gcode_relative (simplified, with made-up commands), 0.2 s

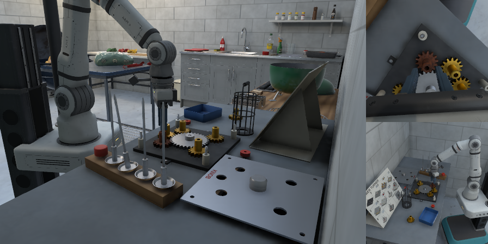R 418 -133 73, 0 0 -100, -32 95 0, 36. Base. Camera 565 -950 356, -9 94 -31, 99 10 1

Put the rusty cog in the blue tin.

G91 G1 X-0.1 Y0.1 Z-13.6
